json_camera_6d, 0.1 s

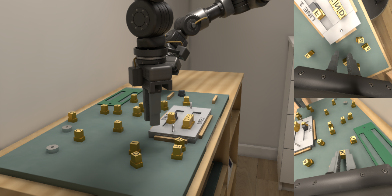R 22 -39 1012, -38 80 -47, -86 -12 50, 15. L 11 42 655, 2 96 28, 35 26 -90, 23. Base. Camera 307, -3 -96 -28
{"right": {"position": [0.022, -0.039, 1.012], "rotation": [-0.346, -0.594, -0.726, -0.856, -0.117, 0.503], "gripper": 0.015}, "left": {"position": [0.011, 0.042, 0.655], "rotation": [0.936, -0.120, 0.332, 0.352, 0.259, -0.899], "gripper": 0.023}, "base": [0.000, 0.000, 0.000]}

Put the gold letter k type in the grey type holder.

{"right": {"position": [0.022, -0.025, 1.015], "rotation": [-0.346, -0.593, -0.727, -0.855, -0.119, 0.504], "gripper": 0.000}, "left": {"position": [-0.006, 0.052, 0.640], "rotation": [0.722, -0.210, 0.659, 0.691, 0.191, -0.697], "gripper": 0.023}, "base": [0.000, 0.000, 0.000]}
